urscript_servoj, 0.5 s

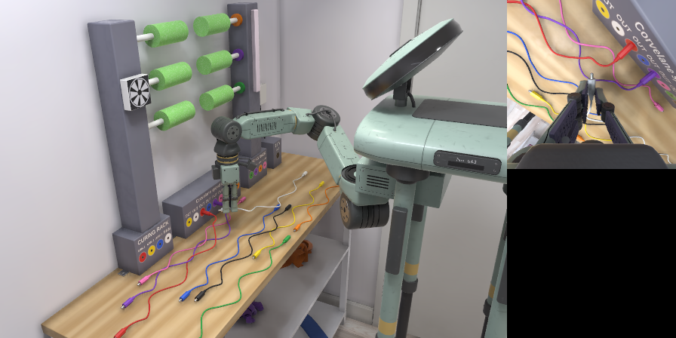R joints 53 112 -72 115 117 -95 23, 623 72 97, 1 1 -100, 69 -73 0, 11. Torso joints 580. Base. Camera -66 1091 753, 46 -79 -40, -87 -49 -3
servoj([0.9331, 1.9468, -1.2609, 2.0138, 2.0360, -1.6538, 0.4042])
rq_move(231)
set_torso([0.580])
set_base([0.000, 0.000, 0.0000])

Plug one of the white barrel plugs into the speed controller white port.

servoj([0.8496, 1.9490, -1.2897, 1.9467, 2.0172, -1.6573, 0.8046])
rq_move(255)
set_base([0.000, 0.000, -0.0001])
